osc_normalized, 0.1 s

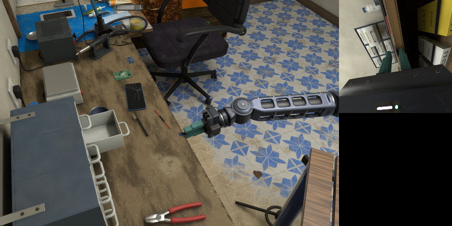R 278 684 6, -71 69 -14, 10 -10 -99, 20. Camera -407 466 826, 65 28 -71, 40 -92 1

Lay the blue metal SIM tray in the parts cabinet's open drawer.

[0.000, 0.000, 0.000, 0.000, 0.000, 0.000, 0.99]
